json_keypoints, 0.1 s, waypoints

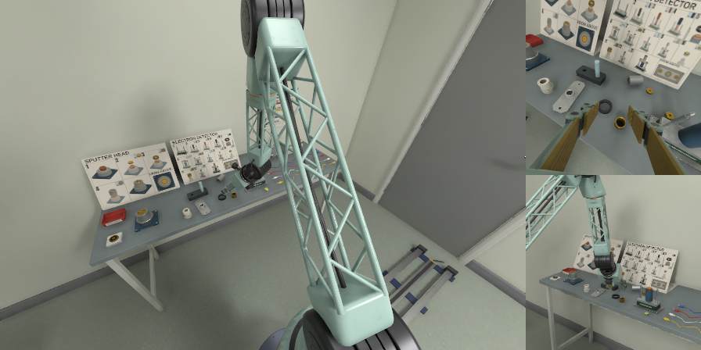R 821 -39 99, 63 24 -73, 37 -93 2, 72. Base. Camera 56 168 776, 69 -39 -61, -49 -87 0
{"arm": {"points": [745.0, -67.5, 187.0, 803.9, 4.3, 98.1, 838.3, -81.3, 99.6]}, "base": [0.0, 0.0, 0.000]}

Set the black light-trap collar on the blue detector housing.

{"arm": {"points": [755.1, -45.9, 169.8, 809.4, 29.1, 80.7, 847.6, -54.9, 81.0]}, "base": [0.2, -0.5, -0.001]}
